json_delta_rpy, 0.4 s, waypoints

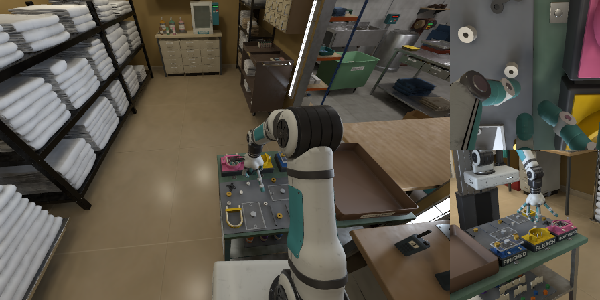R 601 37 935, 1 0 -100, 64 -77 0, 26, tips 0 -21 147, 110 -36 131, 13 17 147, -13 17 146, -112 -36 130. Base. Camera 25 185 1673, 72 -2 -70, -2 -100 0

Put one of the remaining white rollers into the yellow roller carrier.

{"arm": {"position": {"x": -17.7, "y": 9.7, "z": -25.7}, "rotation": {"roll": 0.0, "pitch": 0.5, "yaw": 5.0}, "thumb": {"thumb_x": 0.0, "thumb_y": -0.2, "thumb_z": 0.1}, "index": {"index_x": 2.6, "index_y": -1.0, "index_z": -2.8}, "middle": {"middle_x": -0.3, "middle_y": -0.1, "middle_z": -0.9}, "ring": {"ring_x": -0.3, "ring_y": 0.2, "ring_z": 0.2}, "little": {"little_x": -1.3, "little_y": -0.4, "little_z": -1.2}}, "base": {"forward": 0.1, "left": 0.0, "turn_left": 0.0}}
